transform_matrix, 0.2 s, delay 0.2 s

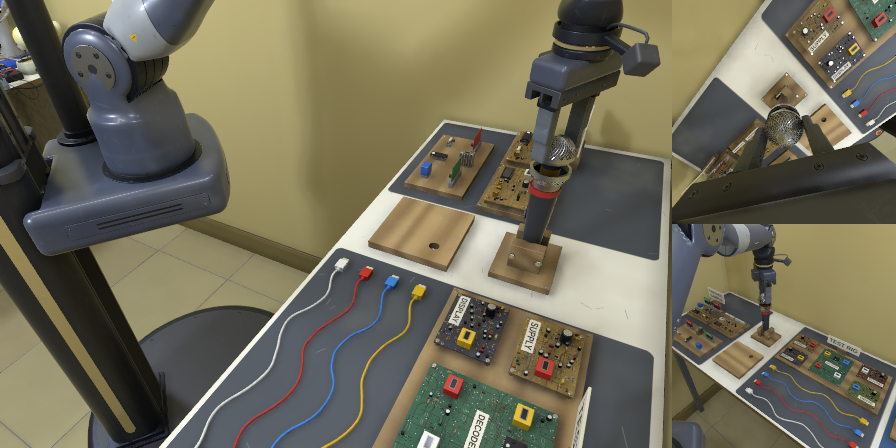R 579 -349 213, 0 0 -100, -98 -18 0, 52. Base. Camera 131 -755 515, 25 75 -61, 93 -35 -6
matrix: 0.185 -0.983 0.001 0.579 -0.983 -0.185 -0.004 -0.349 0.004 -0.001 -1.000 0.213; gripper: 0.052
base: 0.000 0.000 0.000

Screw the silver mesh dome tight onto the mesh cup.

matrix: 0.185 -0.983 0.001 0.579 -0.983 -0.185 -0.003 -0.350 0.004 -0.001 -1.000 0.203; gripper: 0.046
